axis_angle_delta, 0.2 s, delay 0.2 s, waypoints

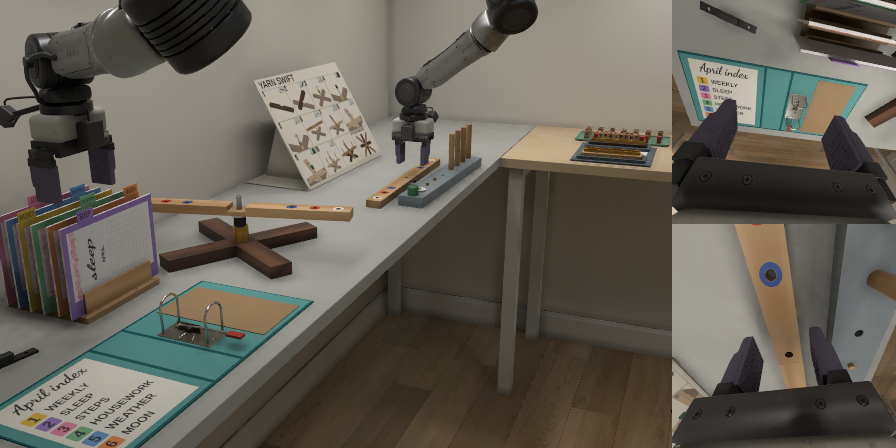R 206 -572 56, 0 0 -100, -100 -2 0, 53. L 330 448 239, 0 0 -100, 0 -100 0, 94. Base. Camera -456 1215 518, 42 -85 -32, -90 -44 -2

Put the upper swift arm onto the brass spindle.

right position: 0.0 -0.1 -0.3
left position: 0.1 0.0 -0.1
base: 0.0 0.0 0.0
